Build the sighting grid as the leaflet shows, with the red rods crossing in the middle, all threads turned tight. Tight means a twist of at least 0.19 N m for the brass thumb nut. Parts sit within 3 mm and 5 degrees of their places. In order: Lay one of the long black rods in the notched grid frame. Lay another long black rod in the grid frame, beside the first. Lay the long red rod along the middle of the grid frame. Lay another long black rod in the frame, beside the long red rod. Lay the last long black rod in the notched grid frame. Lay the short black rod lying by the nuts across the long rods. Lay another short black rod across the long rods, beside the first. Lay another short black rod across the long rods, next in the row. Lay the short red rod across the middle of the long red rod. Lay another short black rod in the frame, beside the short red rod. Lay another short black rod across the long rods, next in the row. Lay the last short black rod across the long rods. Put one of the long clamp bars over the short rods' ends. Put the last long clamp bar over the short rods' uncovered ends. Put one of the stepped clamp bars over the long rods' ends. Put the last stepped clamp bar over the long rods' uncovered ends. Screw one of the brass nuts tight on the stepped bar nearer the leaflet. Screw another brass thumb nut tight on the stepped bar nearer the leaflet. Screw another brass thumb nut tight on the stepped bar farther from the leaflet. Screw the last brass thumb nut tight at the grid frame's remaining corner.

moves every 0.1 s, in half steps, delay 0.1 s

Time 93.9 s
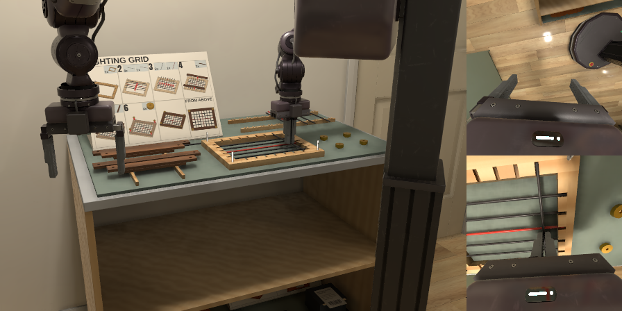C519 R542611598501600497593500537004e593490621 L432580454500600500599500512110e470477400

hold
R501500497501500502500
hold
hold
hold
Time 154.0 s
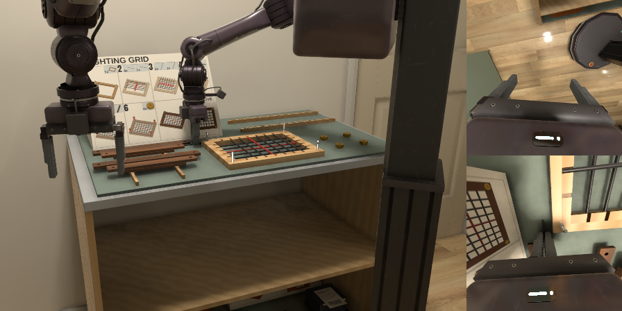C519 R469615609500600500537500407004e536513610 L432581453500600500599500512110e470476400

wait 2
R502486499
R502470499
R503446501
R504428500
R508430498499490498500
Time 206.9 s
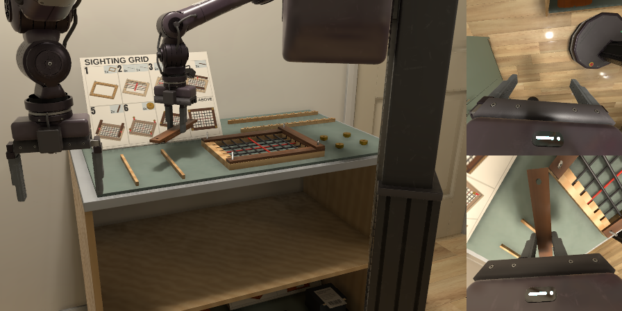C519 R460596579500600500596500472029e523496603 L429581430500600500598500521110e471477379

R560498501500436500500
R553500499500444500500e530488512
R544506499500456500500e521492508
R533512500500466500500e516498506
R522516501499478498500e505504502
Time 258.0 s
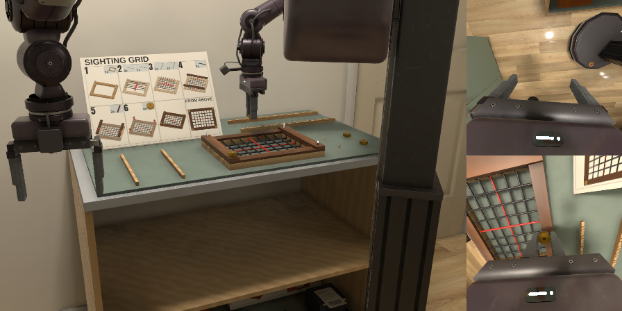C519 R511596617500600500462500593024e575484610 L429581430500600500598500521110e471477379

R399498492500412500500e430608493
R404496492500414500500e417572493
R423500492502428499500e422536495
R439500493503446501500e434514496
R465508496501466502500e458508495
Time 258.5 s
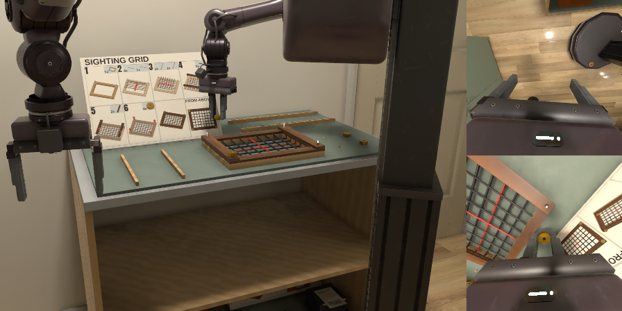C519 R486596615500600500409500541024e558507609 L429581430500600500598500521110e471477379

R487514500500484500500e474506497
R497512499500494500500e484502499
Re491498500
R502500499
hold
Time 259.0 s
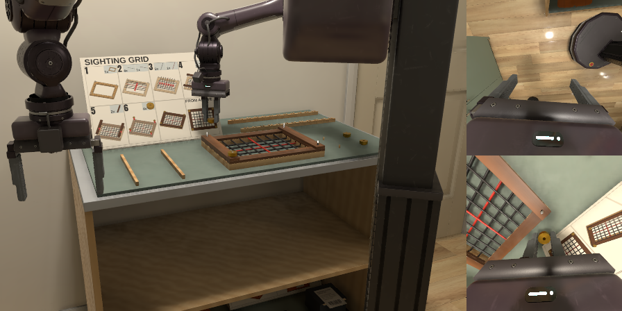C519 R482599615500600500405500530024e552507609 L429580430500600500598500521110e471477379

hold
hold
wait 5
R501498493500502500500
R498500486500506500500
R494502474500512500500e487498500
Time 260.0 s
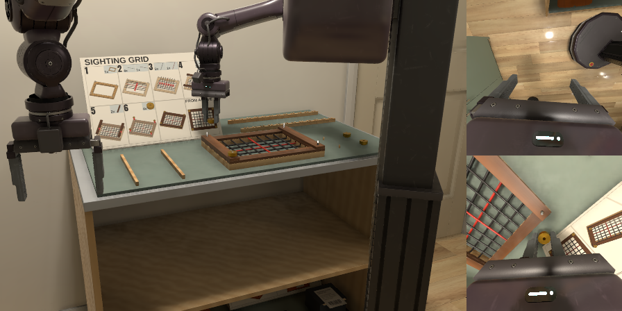C519 R482599614500600500405500531024e552507609 L429581430500600500598500521110e471477379

R492504464500516500500
R490504460501518502500
R491506462498516501500
R494506472498512501500
R498508486500506500500
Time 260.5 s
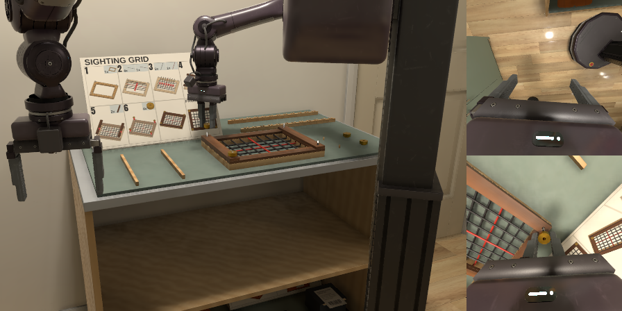C519 R479601605500600500410500545024e549508608 L429581430500600500598500521110e471477379

R502508495
R504506498
R502504499
R502504499
R502504499
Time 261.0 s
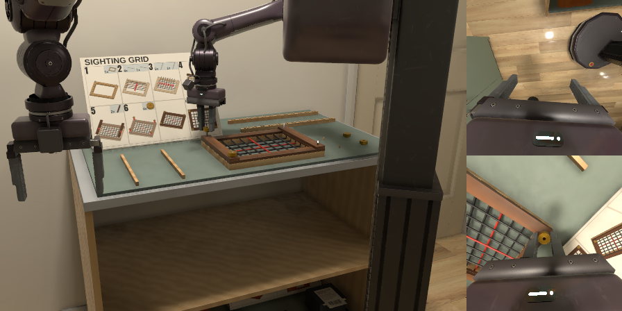C519 R479603604500600500411500546024e548509608 L429581430500600500598500521110e471477379

R502504499
hold
hold
hold
R502502499
R501506497
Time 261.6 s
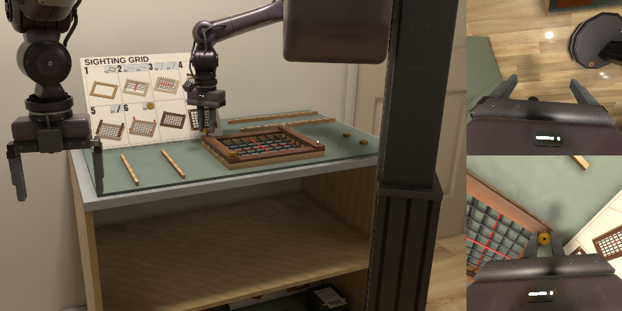C519 R479604604500600500411500546024e548510608 L429581430500600500598500521110e471477379

R501508497
R502508499500508500500
R502504499500548500500
R502502499500592500500
R502502499500612500500
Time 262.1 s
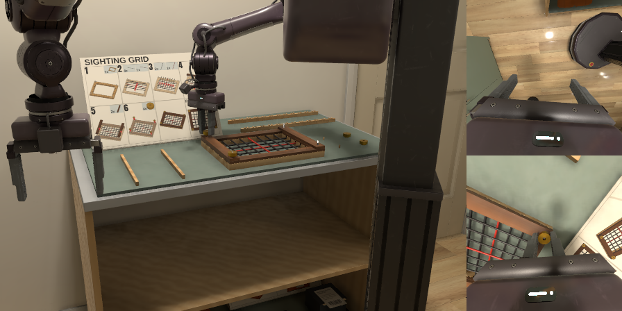C519 R479606604500600500425500566024e548511607 L429581430500600500598500521110e471477379

R502502499500614500500
R502502499500614500500
R502502499500614500500
R502502499500614500500
R502502499500614500500
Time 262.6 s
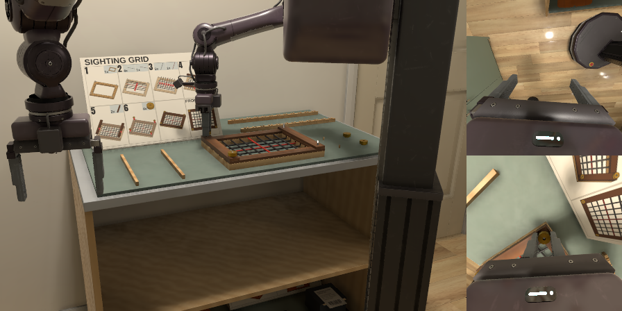C519 R479606604500600500523500597024e549514606 L429581430500600500598500521110e471477379

R502502499500614500500
R502502499500614500500
R502502499500614500500e495502498
R504502498500616500500
R504502498500614500500
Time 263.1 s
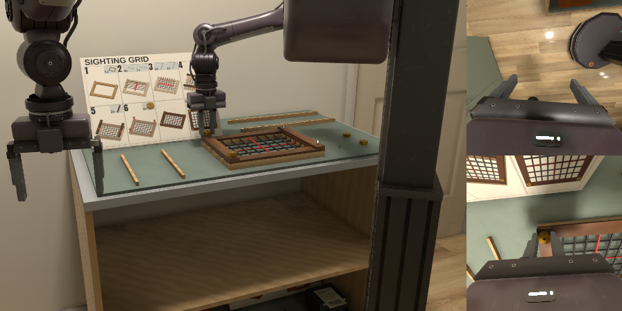C519 R479606604500600500596500527024e550516606 L429580430500600500598500521110e471477379

R504502498500614500500e495502498
R502502499500614500500
R502502499500614500500e495504498
R502502499500616500500e496500500
R502502499500614500500
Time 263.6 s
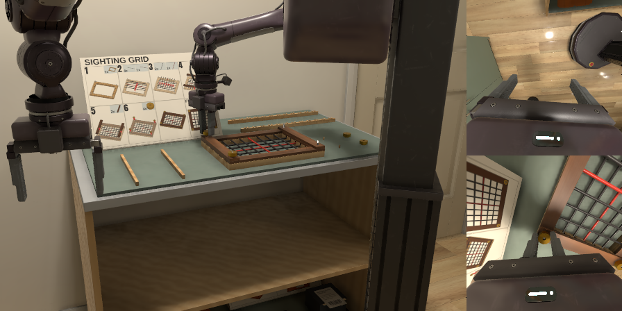C519 R479606604500600500569500428024e550516605 L429581429500600500598500521110e471477379

R502502499500614500500e496504497
R502502499500614500500
R502502499500614500500e496504497
R502502499500614500500e496498500
R502502499500614500500
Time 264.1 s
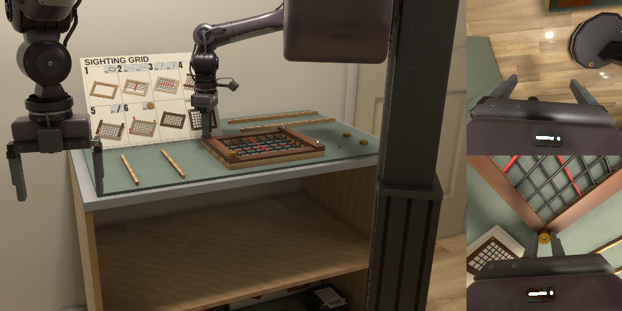C519 R479606604500600500469500405024e550517605 L429581430500600500598500521110e471477379

R502502499500614500500
R502502499500614500500e497510495
R502502499501606502500
R502502499500568500500
R502502499500524500500
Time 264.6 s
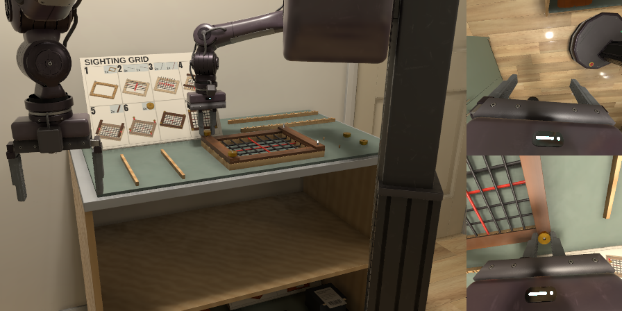C519 R479606604500600500403500475024e550518605 L429581430500600500598500521110e471477379

hold
hold
R502502499500500500510
R502502499500500500508
hold
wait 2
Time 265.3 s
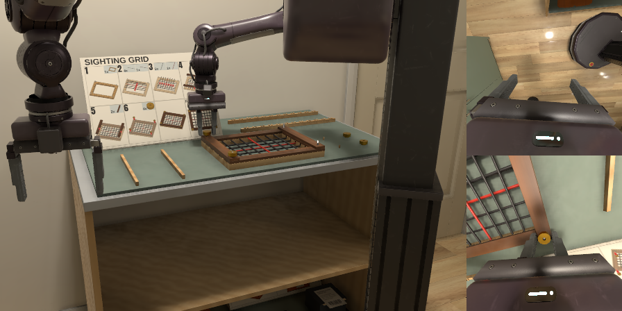C519 R479606604500600500402500480034e550518604 L429581430500600500598500521110e471477379

hold
R504496498500472500500
R502496499500426500500
R502498499501394502500
R502498499501384502500
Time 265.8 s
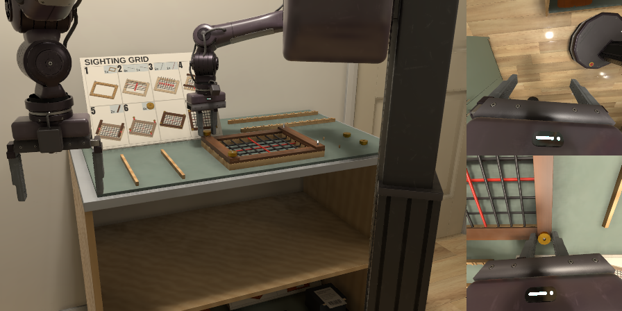C519 R479606604500600500416500446032e550518605 L429580430500600500598500521110e471477379

R502498499500382500500
R502498499500382500500
R502500499500384500500
R500498500500384500500
R502498499500384500500
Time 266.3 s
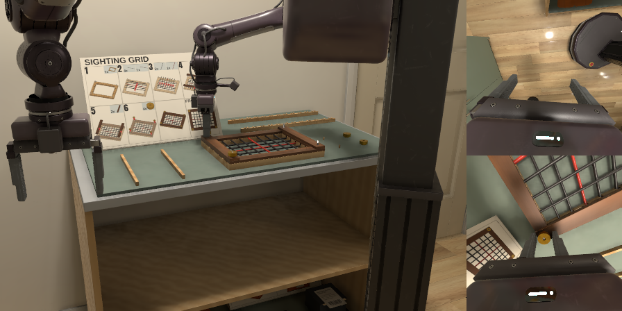C519 R479606604500600500510500401032e549514606 L429581430500600500598500521110e471477379

R502498499500382500500
R504498500500382500500e491486504
R503496501501384502500
R502498499501382502500
R501498497500382500500
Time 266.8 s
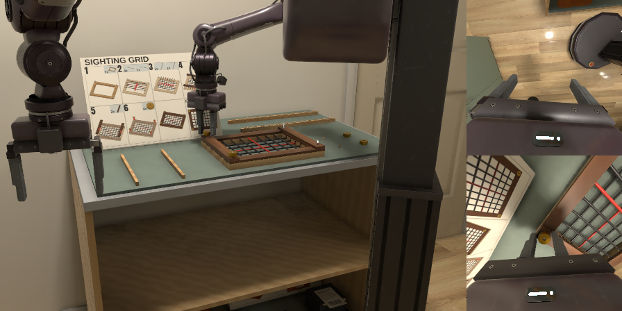C519 R479606604500600500594500465032e548511607 L429581430500600500598500521110e471477379

R501498497500384500500
R502498499500384500500
R502498499500382500500
R502498499501382502500
R504498498500384500500
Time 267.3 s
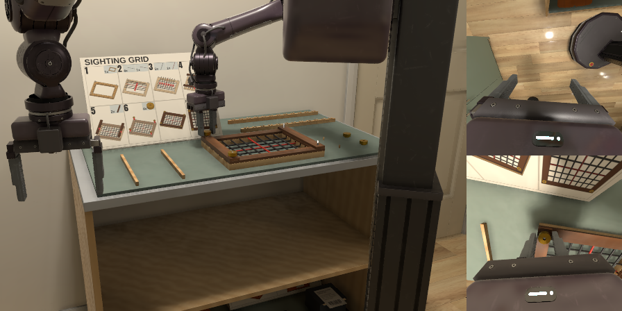C519 R479606604500600500573500568032e547509608 L429581430500600500598500521110e471477379

R502498499500384500500
R500498500500382500500
R502498499500382500500e490486502
R504498498500384500500
R502498499498384501500
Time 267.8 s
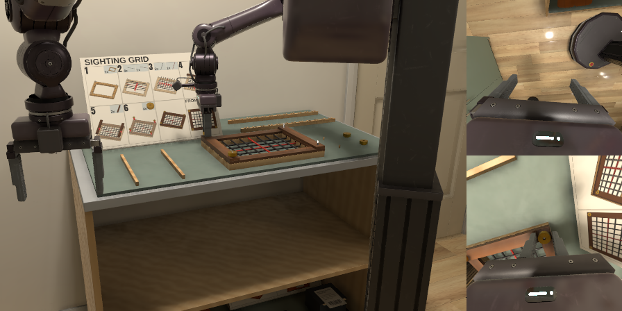C519 R479606604500600500472500596032e546506609 L429581430500600500598500521110e471477379

R502500499500382500500
R502498499500382500500
R501498497500408500468
R502498499500456500500
hold
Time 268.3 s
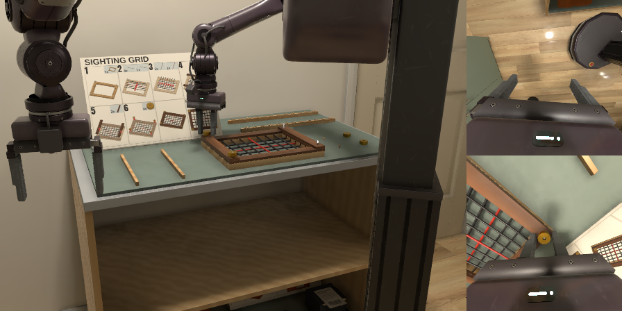C519 R479606604500600500405500532032e545503609 L429581430500600500598500521110e471477379

R502498499
hold
hold
R502498499500528500500
R502498499500574500500
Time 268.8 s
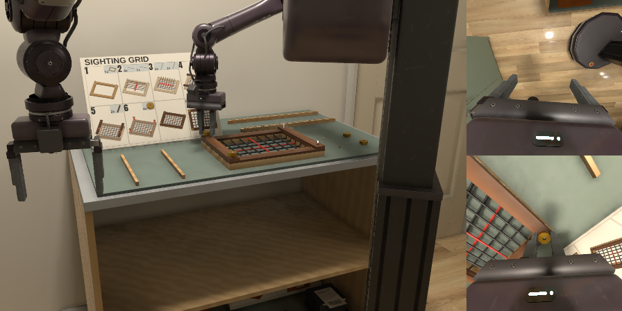C519 R479606604500600500406500533024e545503609 L429581430500600500598500521110e471477379

R502498499501606502500
R502498499501616502500
R502498499500616500500
R502498499500618500500
R502498499500618500500
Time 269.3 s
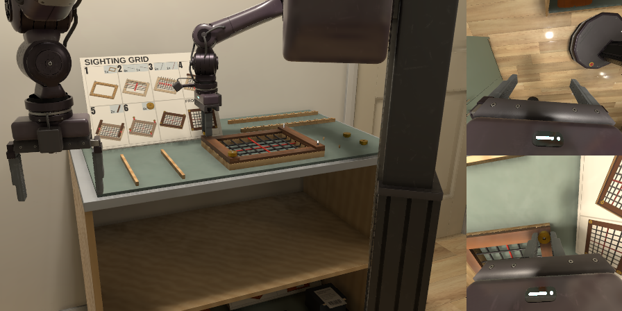C519 R479606604500600500477500597024e546506609 L429581430500600500598500521110e471477379

R502498499500618500500e496506497
R502498499500616500500
R502498499500618500500
R502498499500618500500
R502498499500616500500
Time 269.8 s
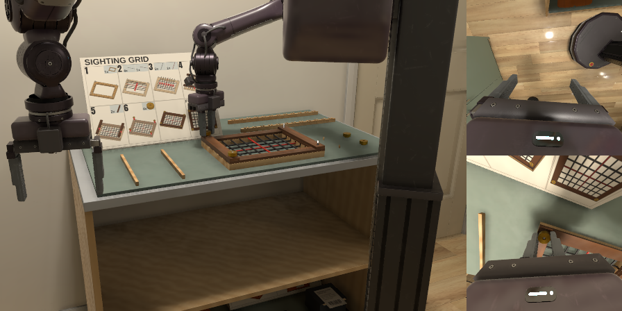C519 R479606604500600500577500564024e547508608 L429581430500600500598500521110e471477379

R502498499500618500500
R502498499500618500500
R502498499500618500500
R502498499500616500500
R502498499500616500500
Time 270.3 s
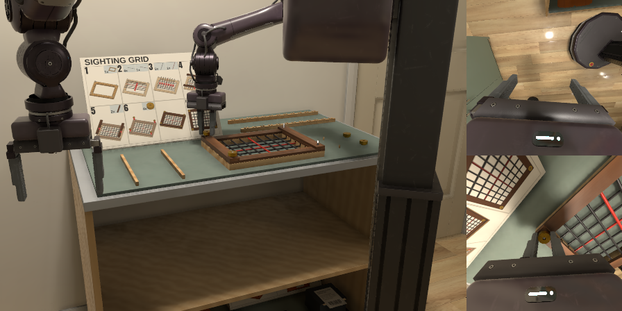C519 R479606604500600500591500460024e548511607 L429581430500600500598500521110e471477379

R502498499500618500500
R502498499500618500500e494508496
R502498499500618500500
R502498499500618500500
R502498499500618500500
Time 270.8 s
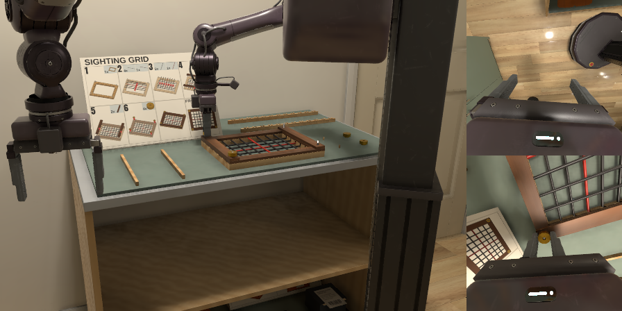C519 R479606604500600500505500400024e549513606 L429581430500600500598500521110e471477379

R502498499500616500500
R502498499500616500500
R502498499498618501500
R502498499498618501500
R502498499500590500500
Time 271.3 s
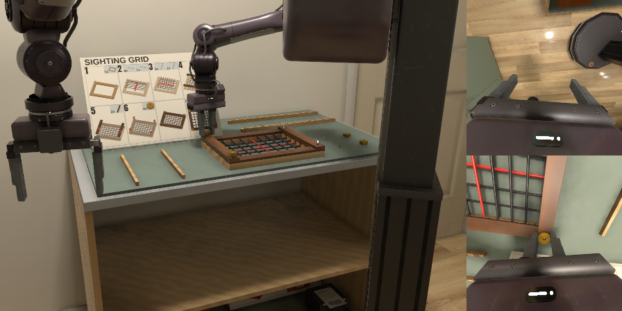C519 R479606604500600500413500451024e550517605 L429581430500600500598500521110e471477379

R501498497500544500500
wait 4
R502498499500500500510
R502498499500500500508
hold
hold
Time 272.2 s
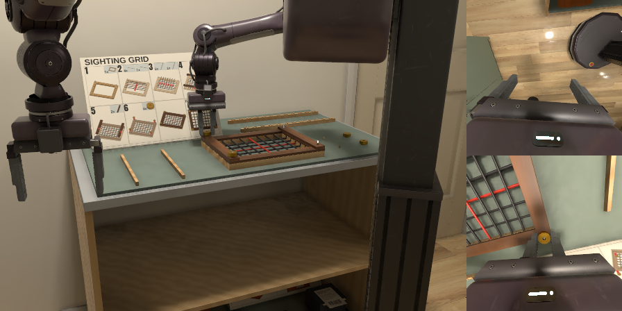C519 R479606604500600500402500479024e550519604 L429581430500600500598500521110e471477379

hold
hold
R504500498500474500500
R504498498500426500500
R502498499500394500500
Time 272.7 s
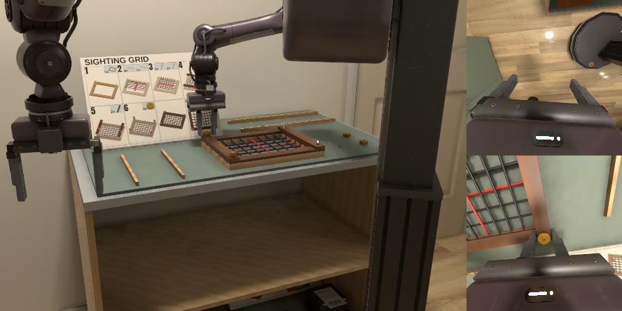C519 R479606604500600500406500465032e550518604 L429581430500600500598500521110e471477379

R501498497500384500500e492484506
R502498499501384502500
R502498499501384502500
R502498499500384500500
R502498499500382500500
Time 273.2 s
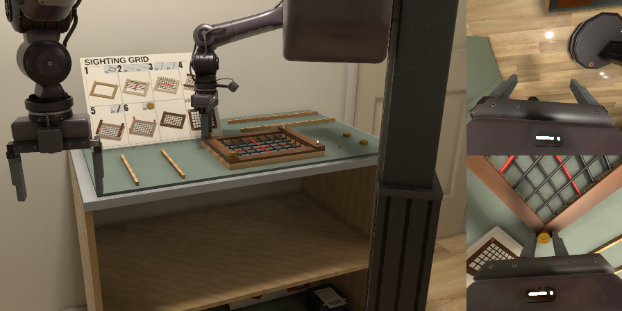C519 R479606604500600500488500401032e549514606 L429581430500600500598500521110e471477379

R502498499500382500500
R504500498500382500500
R502498499500384500500
R502498499500384500500
R502498499500384500500
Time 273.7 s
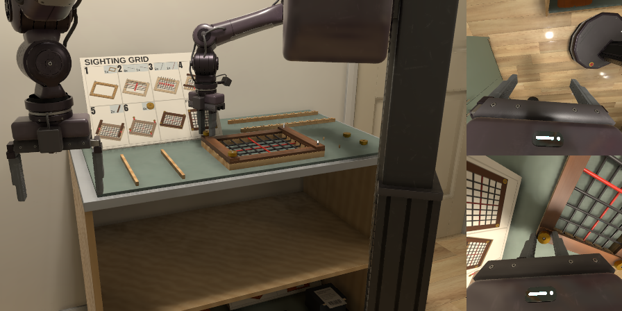C519 R479606604500600500583500445032e548512607 L429581430500600500598500521110e471477379

R502498499501384502500
R502498499501382502500
R504498498500382500500e488486503
R502498499500382500500
R500498500500384500500
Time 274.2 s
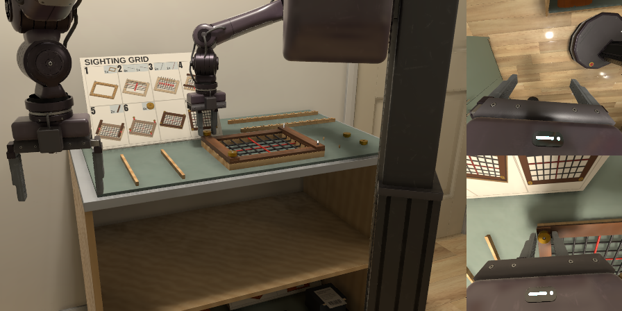C519 R479606604500600500587500550032e547509608 L429581430500600500598500521110e471477379

R502500499500384500500
R502498499501384502500
R502498499501382502500
R504498498500382500500
R501498497500384500500
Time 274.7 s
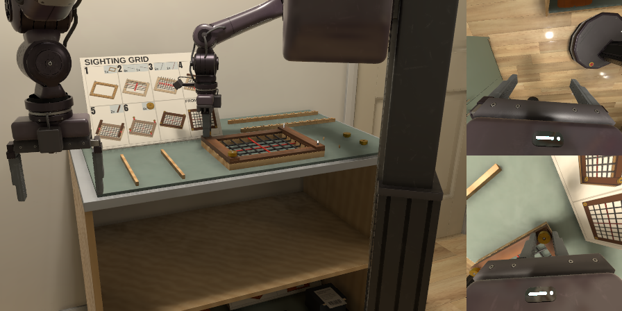C519 R479606604500600500494500600032e546506609 L429581430500600500598500521110e471477379

R502498499500384500500
R502498499500382500500
R502500499500382500500
R502498499500410500468
R502498499500456500500
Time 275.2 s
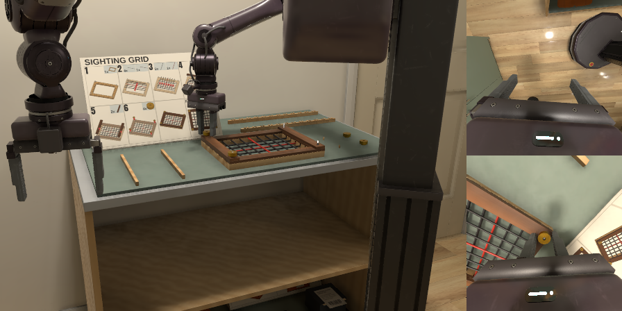C519 R479606604500600500409500542032e545504609 L429581430500600500598500521110e471477379

hold
hold
hold
hold
R501498497500528500500
R501498497500574500500
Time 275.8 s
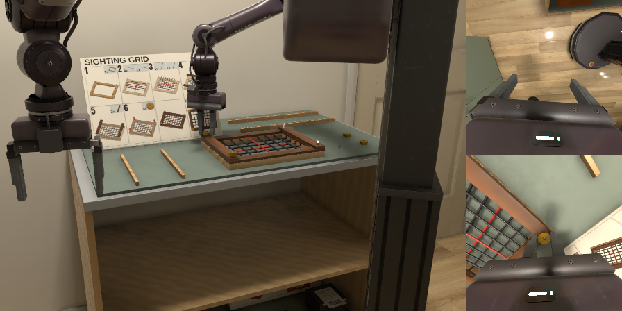C519 R479606604500600500405500532024e545504609 L429581430500600500598500521110e471477379

R501498497500606500500
R502498499500616500500e496506497
R502498499500616500500
R502498499500616500500
R502498499500618500500
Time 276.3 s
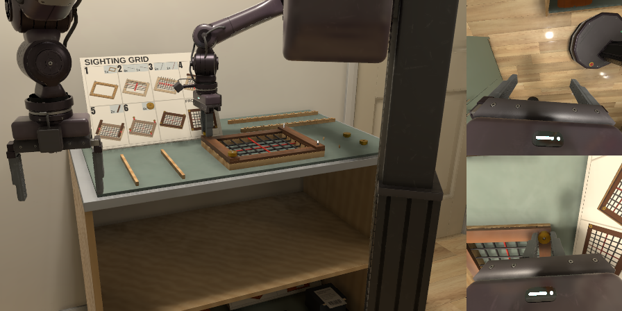C519 R479606604500600500467500595024e546505609 L429580430500600500598500521110e471476379

R502498499500618500500
R502498499500618500500
R502498499500618500500
R502498499500616500500
R502498499500616500500
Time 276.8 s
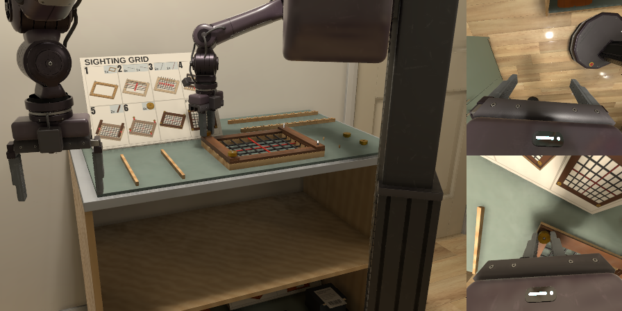C519 R479606604500600500570500571024e547508608 L429581430500600500598500521110e471476379

R502498499500618500500
R502498499500618500500e496508497
R502498499500616500500
R502498499500618500500
R502498499500618500500
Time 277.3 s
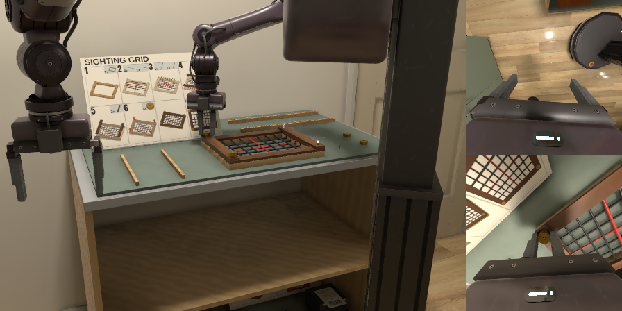C519 R479606604500600500595500470024e548511607 L429581430500600500598500521110e471477379

R502498499500616500500
R502498499500618500500
R502498499500618500500
R502498499500618500500
R502498499500618500500
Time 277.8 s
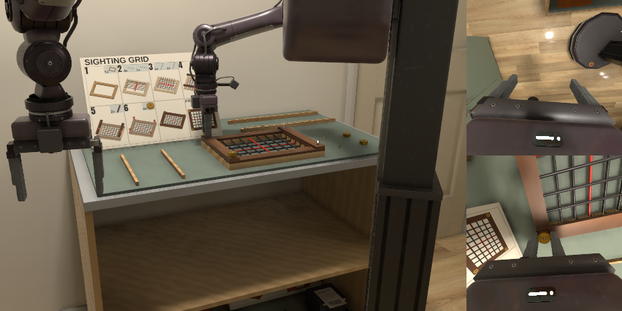C519 R479606604500600500515500401024e549514606 L429581430500600500598500521110e471477379

R502498499500616500500e496508495
R502498499500616500500
R502498499500618500500
R501498497500618500500
R501498497500590500500
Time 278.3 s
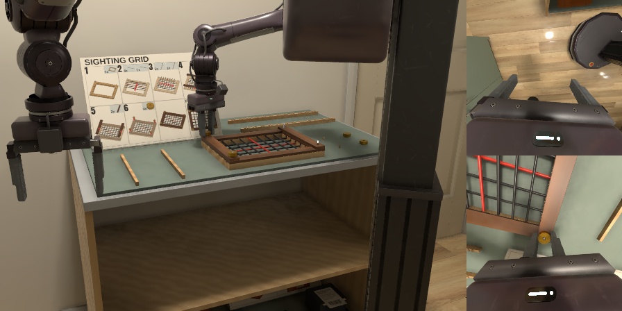C519 R479606604500600500418500443024e550517605 L429581430500600500598500521110e471477379

R501498497500544500500
hold
hold
R501498497500500500510
R501498497500500500508
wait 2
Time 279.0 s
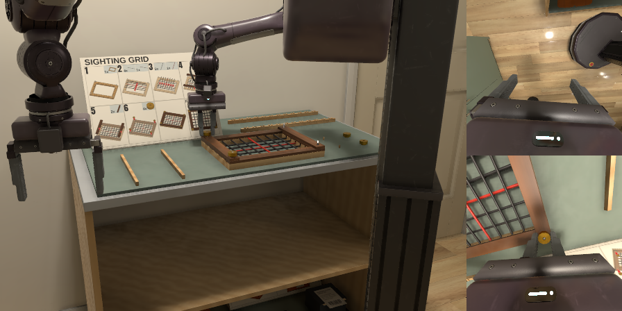C519 R479606604500600500402500481024e550518604 L429581430500600500598500521110e471477379

hold
hold
R504500500500492500500
R504498500500450500500
R504498498500406500500
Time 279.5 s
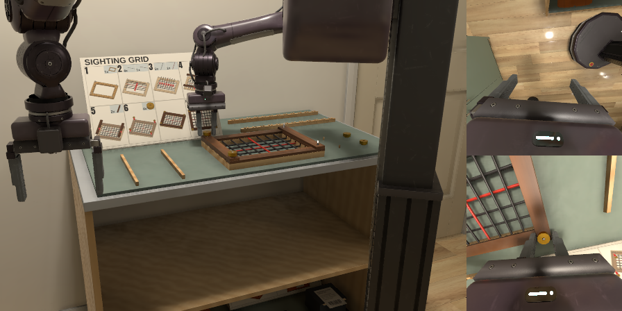C519 R479606604500600500404500474032e550518604 L429581430500600500598500521110e471477379

R502498499500388500500
R500498500500384500500
R502498499500382500500
R502498499500382500500
R503498501500384500500
